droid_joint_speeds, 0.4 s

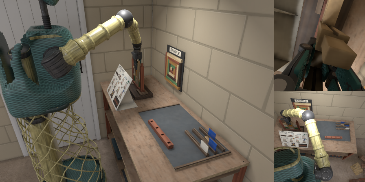R joints 116 -17 45 72 -41 -56 -27, 739 306 1054, 0 0 -100, 100 -3 0, 21. Torso joints 788. Base. Camera 125 -1334 1670, 31 84 -44, 94 -35 -2

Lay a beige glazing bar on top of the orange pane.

[-0.06, 0.01, 0.02, -0.01, -0.08, 0.00, 0.03, 1.00, 0.002, 0.000, 0.000, 0.000]
